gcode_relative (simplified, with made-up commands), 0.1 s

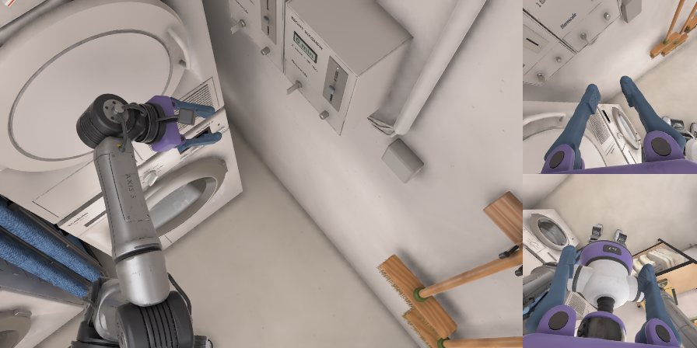R 305 52 133, 0 0 -100, 0 -100 0, 100. L 212 590 93, 62 37 -69, 38 -91 -14, 34. Camera 382 217 942, -7 32 -94, 99 12 -3

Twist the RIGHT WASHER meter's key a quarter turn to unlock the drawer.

T2 G91 G1 X9.6 Y7.0 Z-5.6 A1.3 B-3.5 C2.0 S34.2
